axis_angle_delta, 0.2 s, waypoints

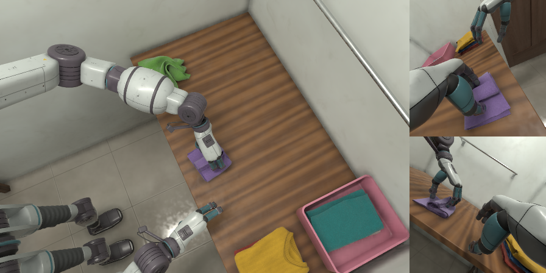R 564 -188 76, 52 10 -85, 84 15 53, 70, tips 21 13 153, 30 103 154, 6 103 154. L 668 7 43, 1 -4 -100, -18 98 -4, 57, tips 22 -19 153, 30 -96 155, 6 -96 155. Base. Camera 529 -256 1148, 14 30 -94, 90 -43 0

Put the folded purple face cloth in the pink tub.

right gripper: 7.0; thumb: 0.0 0.0 0.0; index: 0.0 0.0 0.0; middle: 0.0 -0.1 0.0
left position: -0.2 0.9 0.0; rotation: 0.75 0.66 0.05 0.3; gripper: 5.7; thumb: 0.0 0.0 0.0; index: 0.0 0.0 0.0; middle: 0.0 0.0 0.0
base: 0.0 0.0 0.0
